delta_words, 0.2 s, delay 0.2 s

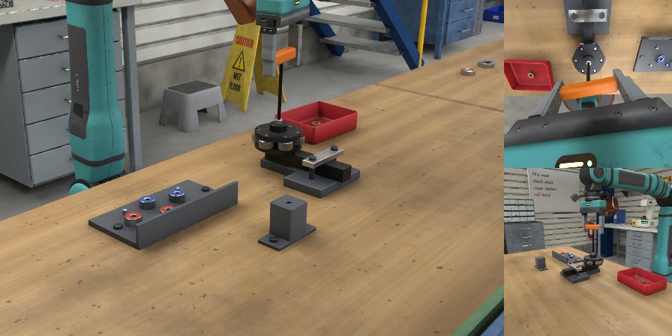R 56 289 1183, 0 100 0, -48 0 -88, 83. Camera 483, 1 38 93, 100 -1 0

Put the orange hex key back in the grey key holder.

R left 1 up 17 ccw 24 close 10
